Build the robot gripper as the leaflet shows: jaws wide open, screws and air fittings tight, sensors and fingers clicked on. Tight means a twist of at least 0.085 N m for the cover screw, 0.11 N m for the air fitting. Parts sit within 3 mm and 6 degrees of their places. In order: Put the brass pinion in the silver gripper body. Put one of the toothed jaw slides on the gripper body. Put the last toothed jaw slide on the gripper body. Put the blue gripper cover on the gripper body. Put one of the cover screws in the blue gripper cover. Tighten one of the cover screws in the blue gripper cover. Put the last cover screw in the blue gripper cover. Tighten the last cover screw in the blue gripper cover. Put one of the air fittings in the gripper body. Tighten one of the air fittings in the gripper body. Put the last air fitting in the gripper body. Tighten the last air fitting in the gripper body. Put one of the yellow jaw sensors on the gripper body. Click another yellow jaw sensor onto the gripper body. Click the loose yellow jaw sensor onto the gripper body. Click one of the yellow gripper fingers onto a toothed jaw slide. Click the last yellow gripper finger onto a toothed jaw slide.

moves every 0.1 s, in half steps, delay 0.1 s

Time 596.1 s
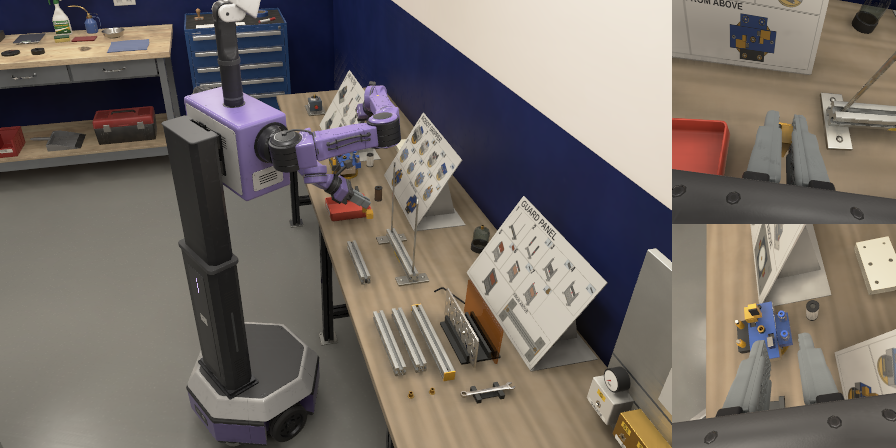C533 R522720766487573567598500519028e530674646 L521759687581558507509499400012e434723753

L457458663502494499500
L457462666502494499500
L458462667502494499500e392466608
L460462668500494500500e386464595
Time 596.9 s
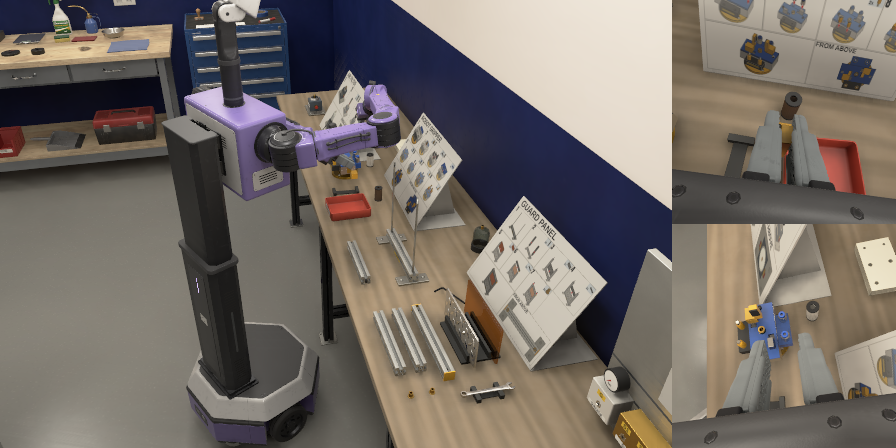C533 R522720767487573567598500519028e530674646 L509746737581557511514499401012e405712787

L488458669502494499500
L495464669500494500500
L501472665500494500500
L505498645
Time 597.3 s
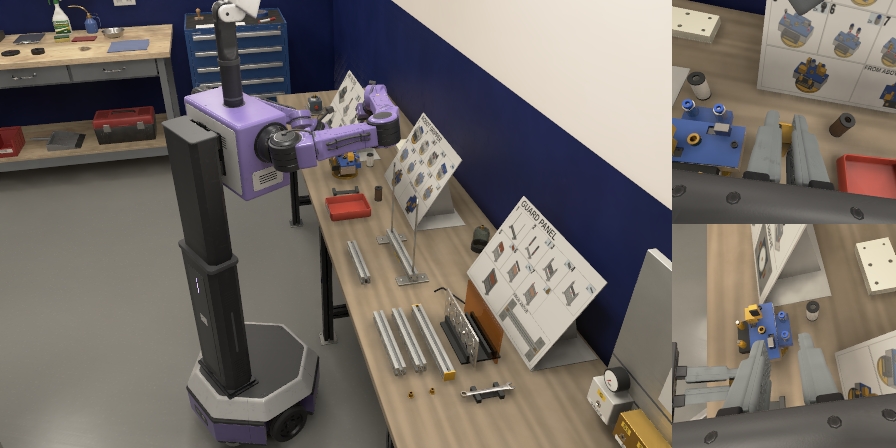C533 R522720767487573567598500519028e530674646 L506740763581558514517500402012e389703794

L505522616502496499500
L503546577
L502556542e490526492
L499546517
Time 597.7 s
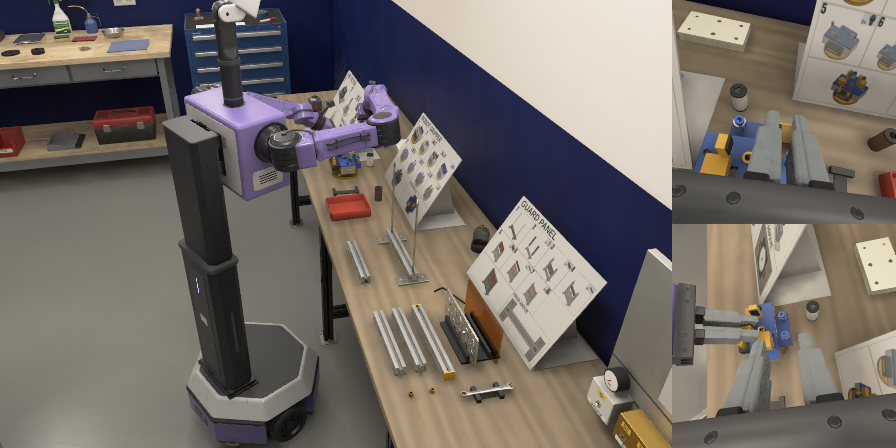C533 R522720767487573567598500519028e530674646 L507744780580557516519500402012e383700795

hold
L498512501
hold
hold
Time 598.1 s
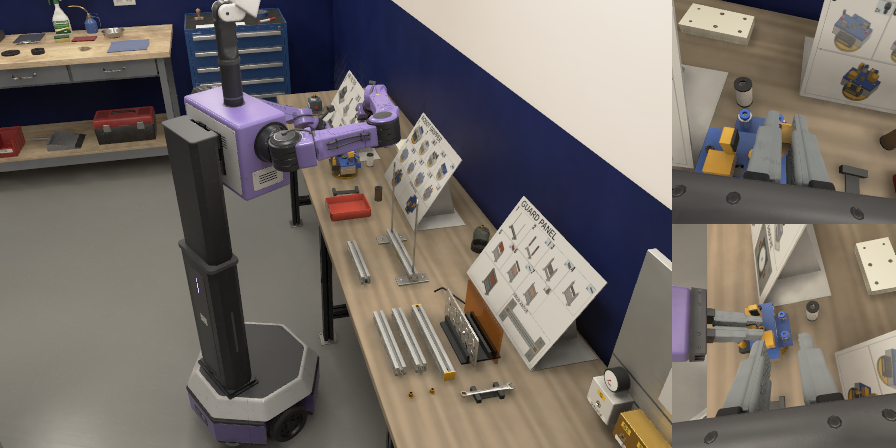C533 R522720767487573567598500519028e530673646 L507748782580557516519500402012e383703794

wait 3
L500500500
L500502500
L500504500
L500508500
L499510498
L499512498
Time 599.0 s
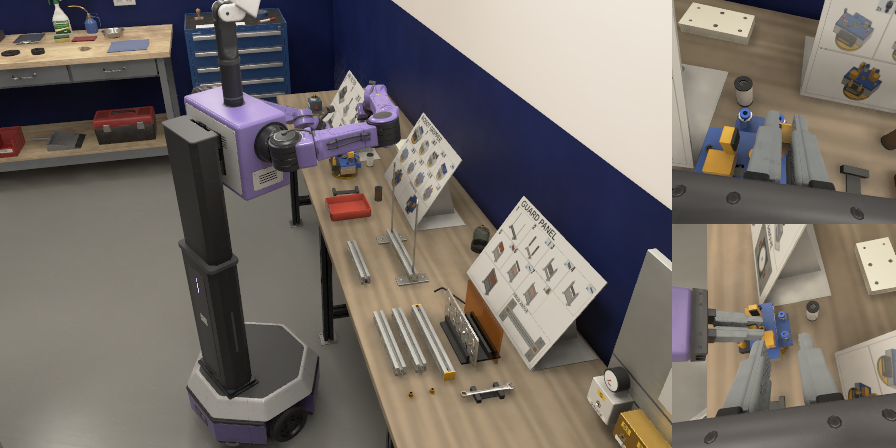C533 R522720767487573567598500519028e530673646 L507749782580557516519500402012e383704794

L499512498
L500512500
L500512500
L500514500
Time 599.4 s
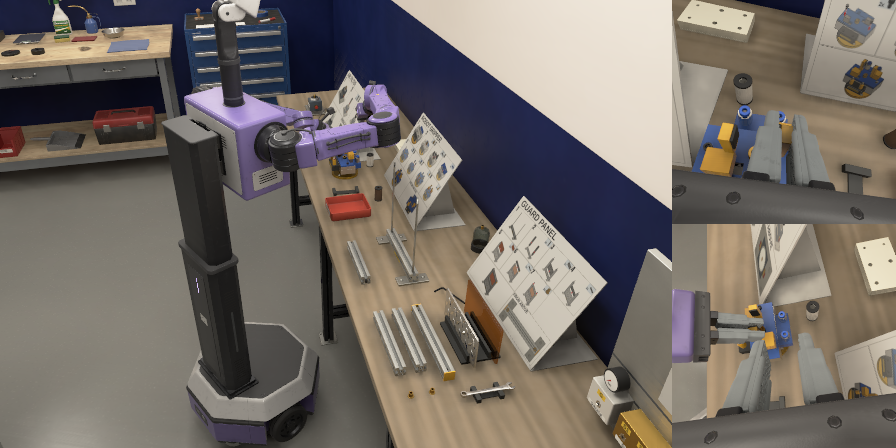C533 R522720767487573567598500519028e530673646 L507751782580557516519500402012e383704794

L500512500
hold
L500504500
hold
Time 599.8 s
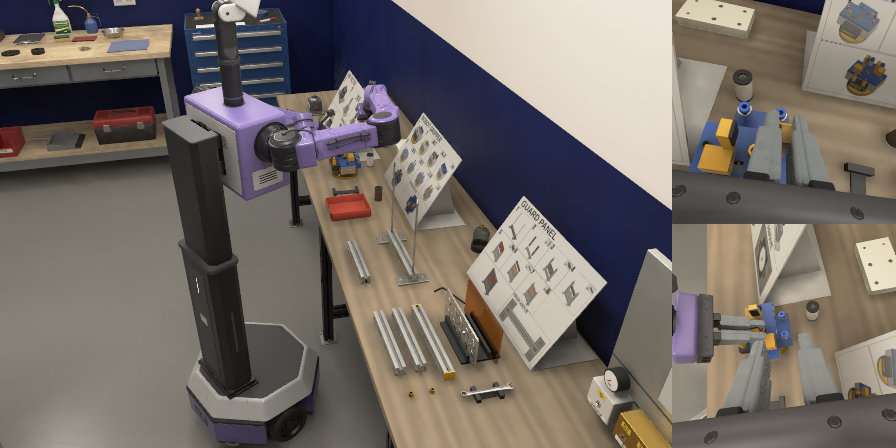C533 R522720767487573567598500519028e530673646 L507753782580557516519500402012e383705793

hold
hold
L500510500
L500518500
L500524500
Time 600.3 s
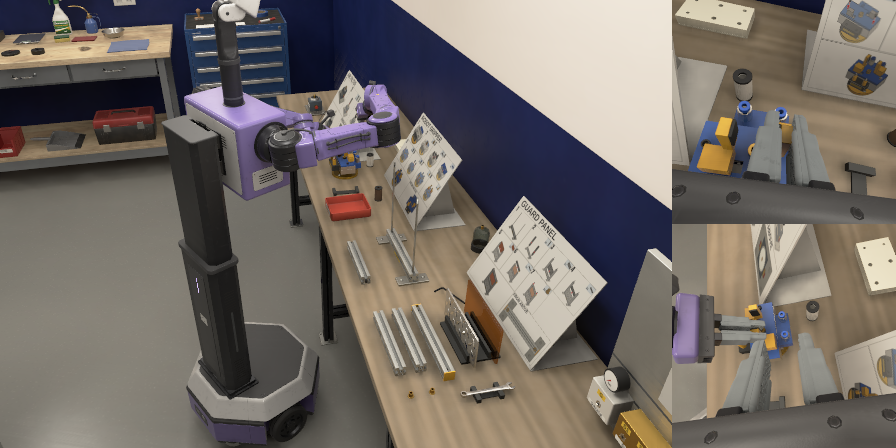C533 R522720767487573567598500519028e530673646 L507754782580557516519500402012e383705793

L499526498
L500526500
hold
hold
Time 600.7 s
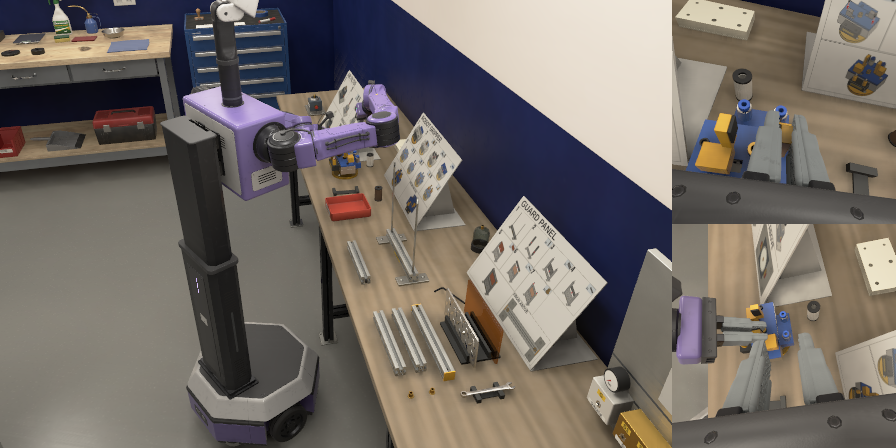C533 R521719766487573567598500519028e530673646 L507754782582555517520501402012e383707793

L501522502
L501508502
L501496502
L503494501
hold
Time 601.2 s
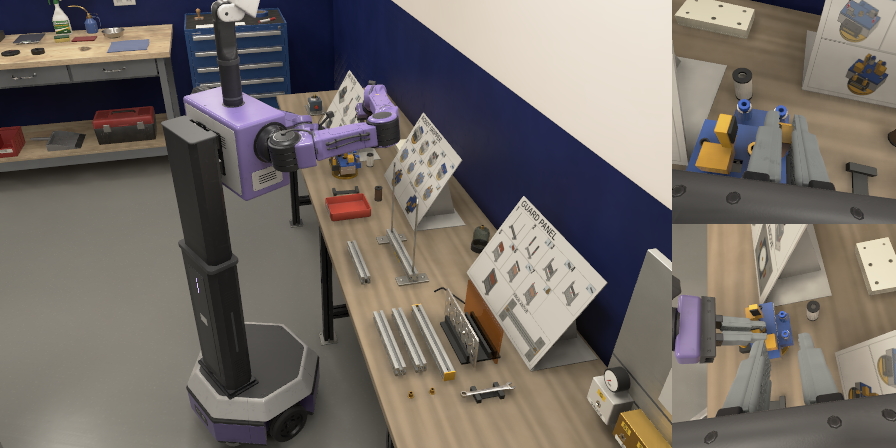C533 R522720766487573567598500519028e530673646 L507754782581557516519500402012e383706793

L500492500
hold
hold
hold
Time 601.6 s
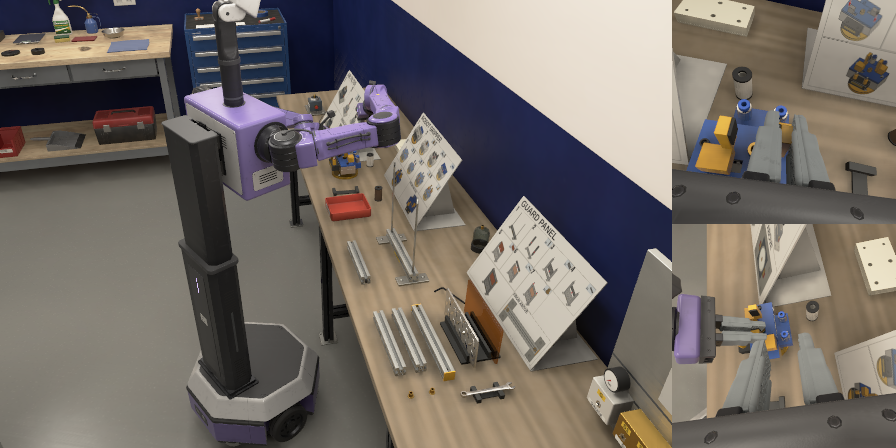C533 R522720767487573567598500519028e530673646 L507754782580558516519500402012e383705793

L499498498500500500500
hold
hold
hold
L499500498500500500511
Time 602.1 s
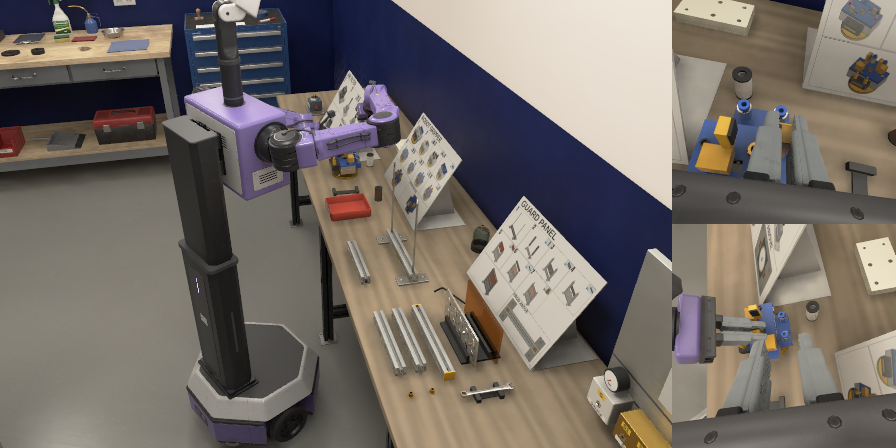C533 R522720767487573567598500519028e530673646 L507754782580558516519500402012e383705793

hold
L497500499
hold
L498490501
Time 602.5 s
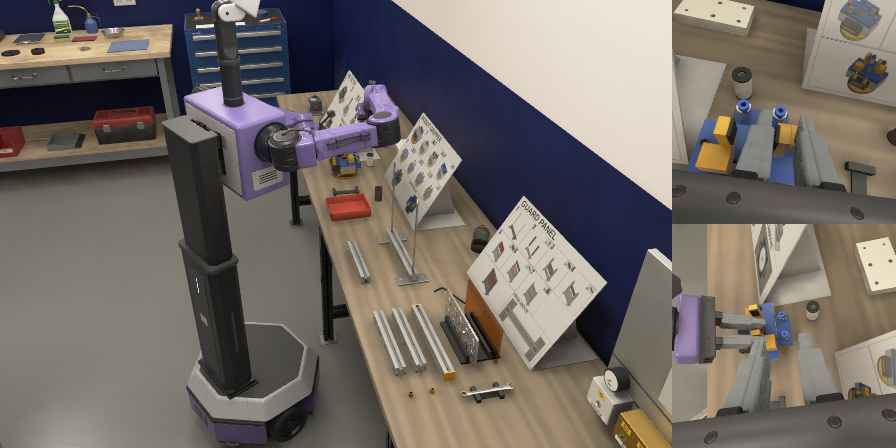C533 R522720767487573567598500519028e530673646 L507754782580558516519500402023e383705793

L500460500501500497500
L489432505501500497508
L463416517
L433412533500500500518
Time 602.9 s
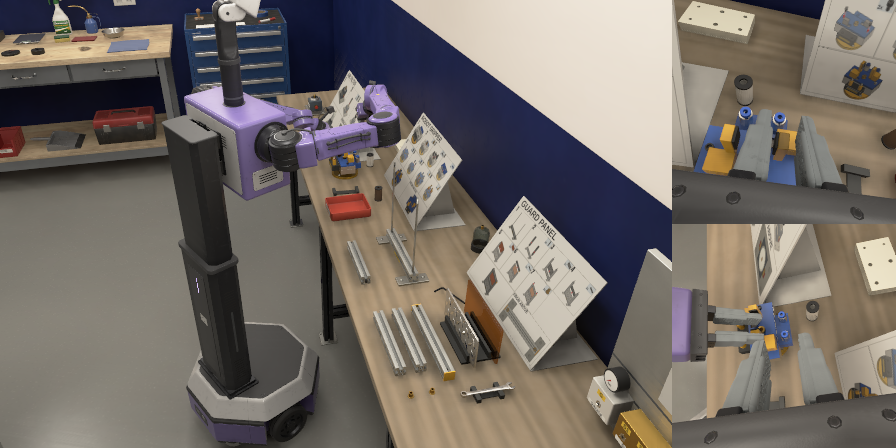C533 R522720767487573567598500519028e530673646 L507749782580557516519500402025e383703794

L402412548
L382412557500500500512
L372414561
L377420558500500500505
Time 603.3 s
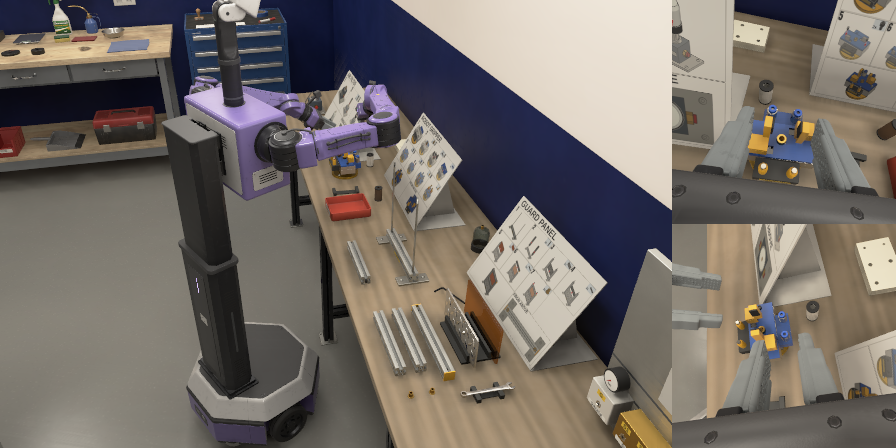C533 R522720767487573567598500519028e530673646 L494736788581557516520500402055e368694795

L400434548
L427452534
L457472522
hold
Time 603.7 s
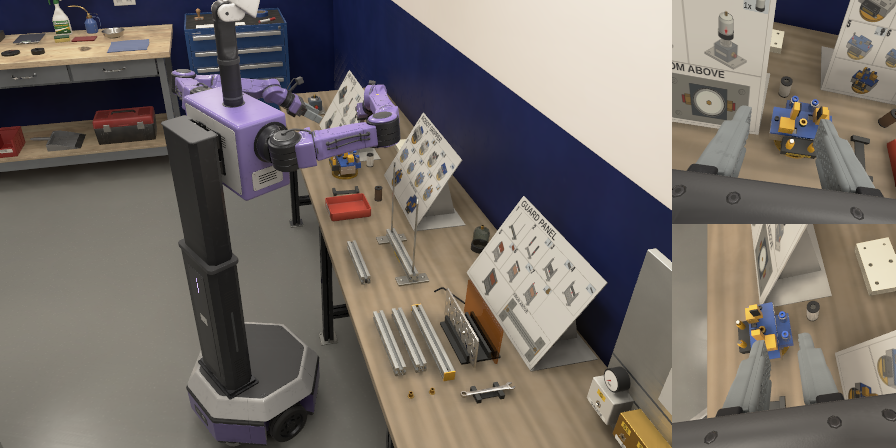C533 R522720767487573567598500519028e530673646 L478725796581557517520500402060e350685790

hold
hold
hold
hold
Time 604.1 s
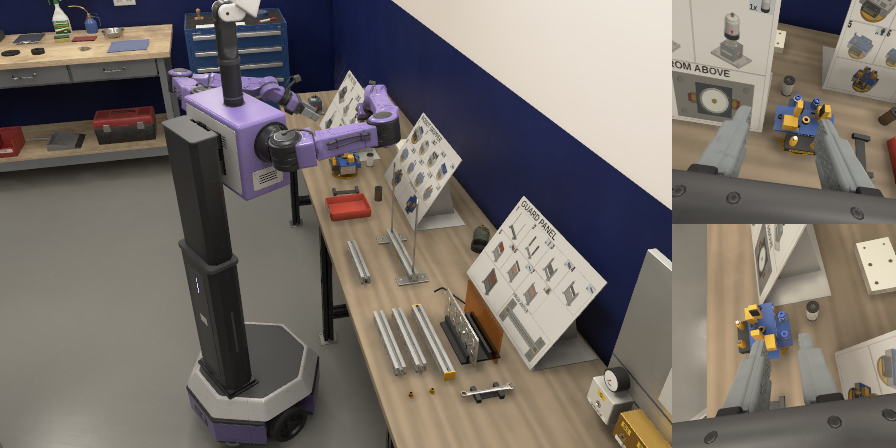C533 R522720767487573567598500519028e530673646 L475723797581557516520500402060e347684789

hold
hold
hold
hold
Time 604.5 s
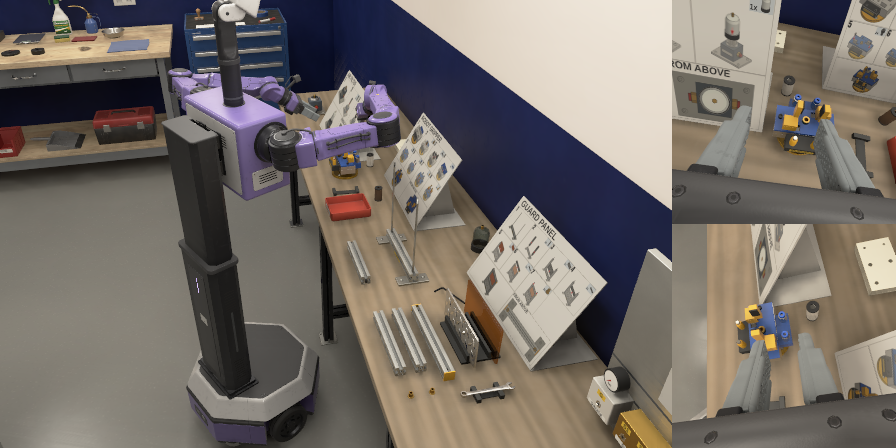C533 R522720767487573567598500519028e530673646 L475723797581557516520500402060e347684788

hold
hold
hold
hold
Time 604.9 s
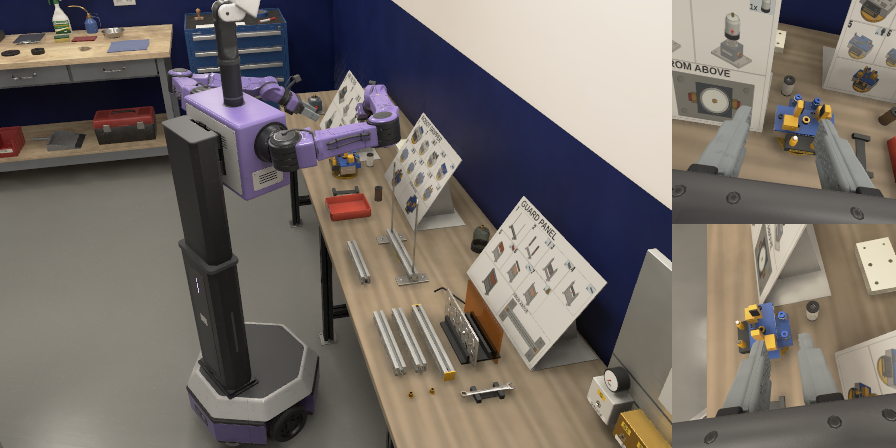C533 R522720767487573567598500519028e530673646 L475723797581557516520500402060e347684788

done
